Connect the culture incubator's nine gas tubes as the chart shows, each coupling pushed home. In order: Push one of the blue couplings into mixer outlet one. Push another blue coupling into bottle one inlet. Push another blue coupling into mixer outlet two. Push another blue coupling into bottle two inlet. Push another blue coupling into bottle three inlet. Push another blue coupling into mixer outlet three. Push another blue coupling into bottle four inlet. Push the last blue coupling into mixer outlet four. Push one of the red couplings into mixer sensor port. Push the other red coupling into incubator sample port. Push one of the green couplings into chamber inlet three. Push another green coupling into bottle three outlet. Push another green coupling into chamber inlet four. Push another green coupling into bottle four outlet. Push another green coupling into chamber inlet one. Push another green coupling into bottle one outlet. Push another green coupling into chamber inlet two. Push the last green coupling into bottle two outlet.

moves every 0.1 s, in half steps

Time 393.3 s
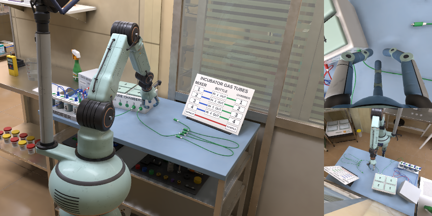C525 R500694693513587547529542414027t500478646i519511646m481511647e469575609

R585498491475456506500
R582500488477454506500
R579502485479452507500t500504500i497498500m503498500
R575502484482452507500t500503499i496498498m505497498
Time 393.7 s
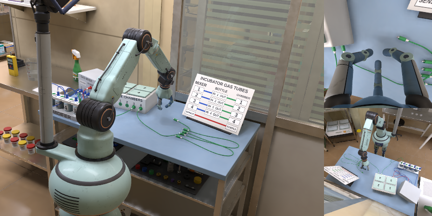C525 R518694690495594533556529423026t500479646i519510646m482511647e482584611

R568504483484456507500t500503500i497499500m503498500
R558508484487460507500t500503499i495497498m505497498
R549512484489464506500t500501501i500500501m499500501
R540514486492470506500t500504499i496497498m505497498
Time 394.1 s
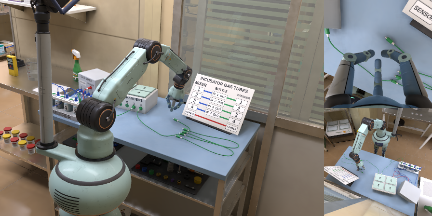C525 R530695686483597519576526441017t500483646i514508645m486508646e493595614

R531514489493476504500t500499501i501501501m499500501
R521512493496484501500i501501501m498501501
R514510497499490501500
R507506499499494501500
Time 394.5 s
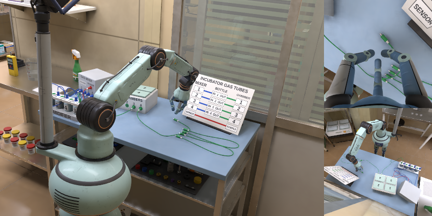C525 R536698684478597513583525451019t500482647i515509646m485508646e498603616

hold
R500500500
hold
R500500500500502500500
R504506504500506500500
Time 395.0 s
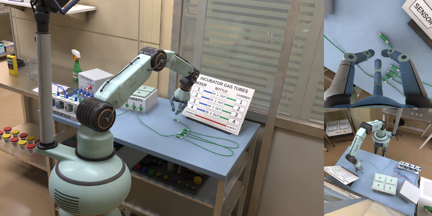C525 R536698684478597512583525451019t500482647i515509646m484509647e498603616

R509512511501512499500
R510524515501520499500
R511532517500524500500
R511534517501524501500
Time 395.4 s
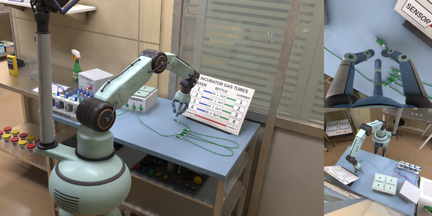C525 R538703687480597515576525440020t500482647i515509646m484509647e499607617

R509528514503520500500
R507522510501514499500
R504514507500510500500
hold
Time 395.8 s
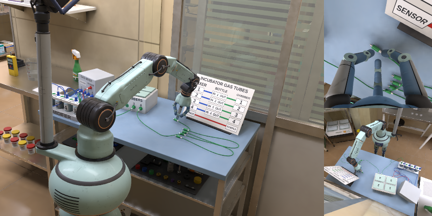C525 R540708690481597518569526432020t500482647i515509646m484509647e500611618

hold
R500500500
hold
hold
R499504501
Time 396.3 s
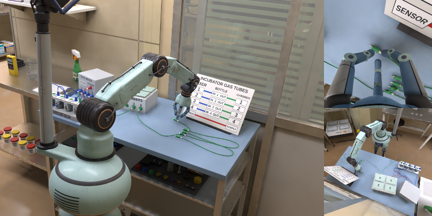C525 R540708690481596518568526432020t500482647i515509646m484509647e500611618

R497508503
R496510504
R494510506
R494508506500498497500
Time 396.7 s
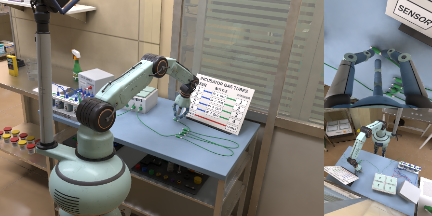C525 R539710691481596518568526432020t500482647i515509646m484509647e500612619

R496508504
R496510504
R496510504
R497508503
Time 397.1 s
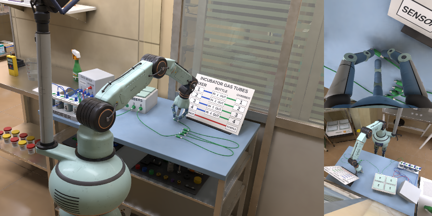C525 R538712692482597518569525432020t500482647i515509646m484509647e500613620

R499508499
R500508500
R500506500
R500506500
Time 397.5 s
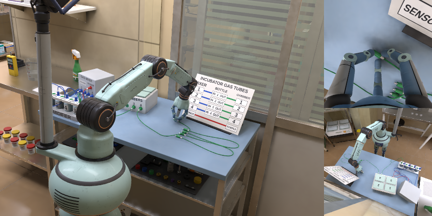C525 R538713692482597518569525432020t500482647i515509646m484509647e500614620

R500506500
R500508500
R500500500
hold
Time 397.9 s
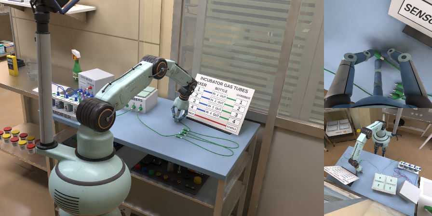C525 R538714692482597518569526433020t500482647i515509646m484509647e500614620

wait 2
R500500500
hold
R500502500
R500506500
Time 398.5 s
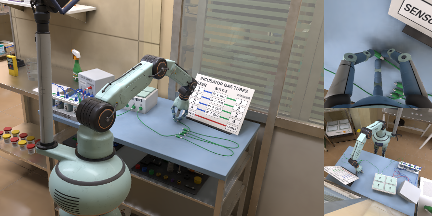C525 R538714692482597518569525432020t500482647i515509646m484509647e500614620

R500508500
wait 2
R499506501
R497506503
R496508504
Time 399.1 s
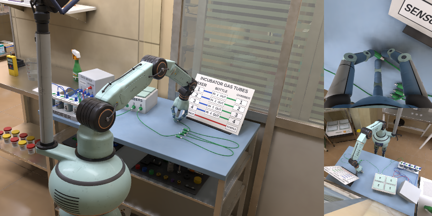C525 R538714692482597519569526433019t500482646i515509646m484509647e500615621

hold
R499506501
hold
hold
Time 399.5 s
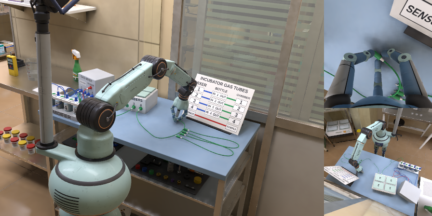C525 R537714692482597519569526433019t500482646i515509646m484509647e500615621

hold
hold
Rt500499501
R499506501
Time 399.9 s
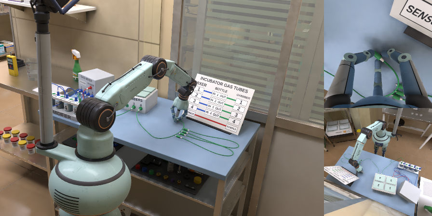C525 R537714692482597519569526433019t500482646i515509646m484509647e500615621

hold
hold
hold
hold
Rt500501500i496498500m505498500
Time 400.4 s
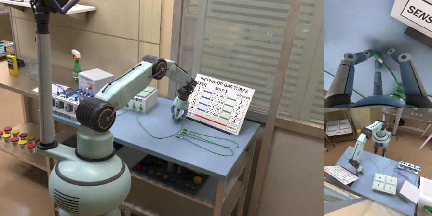C525 R537714693482597519569526433020t500481647i515509646m484509647e499615621

hold
Ri496498500m505497500
Ri496497500m500500499
Ri496497500m500500499
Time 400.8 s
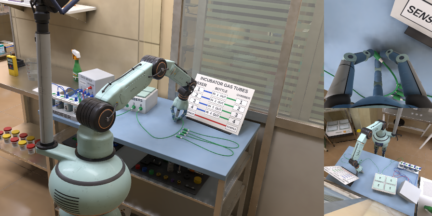C525 R537714693482597519569526433016t500481647i511507647m487508648e499615621

Ri500499500m503499499
Rt500507497i494497496m511494495
hold
R501504499i493497496m509495496
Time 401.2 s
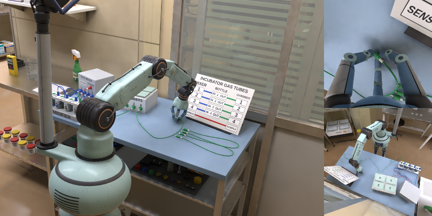C525 R537714693482597519569526433013t500482646i511506646m488507647e499615621

R501496499t500507498i492496496m509494496
R501484499t500508497i491496495m510493495
R500470500i490495494m511493494
R500464500t500506497i488495493m512494493
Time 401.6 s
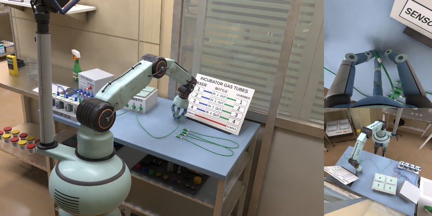C525 R537711693482597519569526433010t500485646i510505646m488505647e499613620

R500478500t500506497i487495493m514494492
R500494500t500507497i486495493m515493492
R500500500t500508496i485494492m515493491
Rt500509496i484494491m517493491
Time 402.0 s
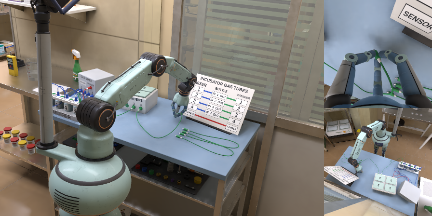C525 R537708693482597518569525432009t500485645i510505646m489505646e499611620

Ri483493490m518492490
Rt500510495i482493489m519492489
R500492500500498500500t500511494i481492488m520491487
R497476497500496500500
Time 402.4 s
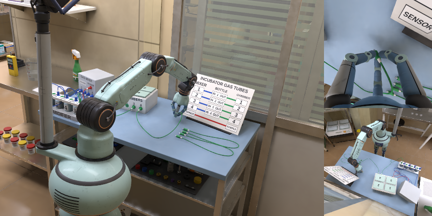C525 R537707692482597518570525433008t500486645i510505646m489505646e498611620

R496458493500494500500t500512494i479491486m522490486
R491440489500488500500
R484426487500480500500t500513493i477490484m524490484
R477418486499476501500
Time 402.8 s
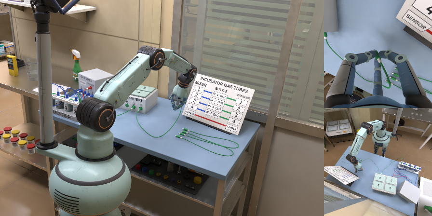C525 R534693690481597516577525441008t500486645i509505645m489506646e496603617

R469428489500474500500t500515492i476490483m525489482
R459458499501476499500i475489482m526488482
R448480507503476497500t500516491i474489481m527488481
R435484515506472497500
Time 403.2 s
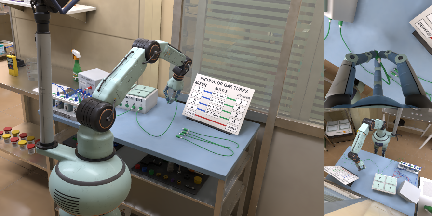C525 R524684690480597514587525457008t500487645i509505645m490506646e491594615

R421480515507466496500
R410478515508460494500
R402476513507458493500
R402478513507458493500
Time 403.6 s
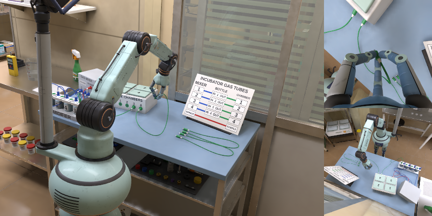C525 R505679693480597514597522486008t500487645i509505645m490506646e480585615

R402478513508460494500
R401478512510458496500t500515492i473490481m527489481
R400478510510458493500
R401478509510458493500
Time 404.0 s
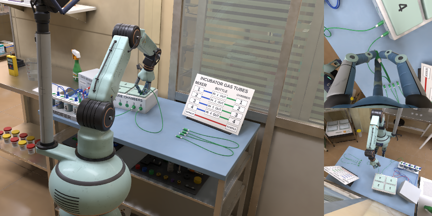C525 R483675695481597515597516519007t500487645i509506645m490506646e469578613

R401478509510458496500
R400478508511458494500
R404480506510460493500
R401480506510458493500
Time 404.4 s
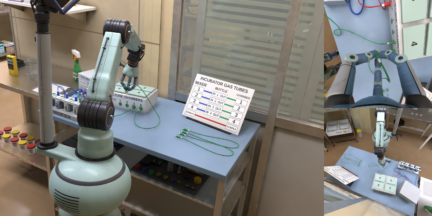C525 R461670697481597517587508549007t500487645i509506645m490506646e459573610

R400480505511458494500t500514493i473489480m528489481
R401482503511460494500
R404482503511460494500
R404484501511458494500
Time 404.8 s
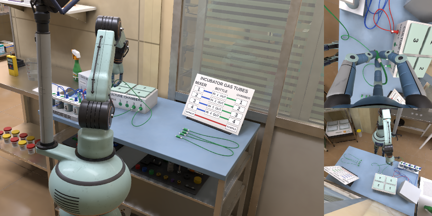C525 R440666698481596519568499573008t500487645i509506645m490506646e450570608

R404486501513458493500
R404486501513458493500
R407488501513460493500
R408490499513460493500t500517490i476486482m526485481
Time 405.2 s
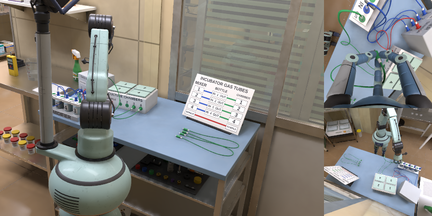C525 R419664698481596522541488590008t500487645i509506645m490506646e442568606

R411494496513460493500
R414498496514460491500
R418502495514460491500
R421506495516460493500
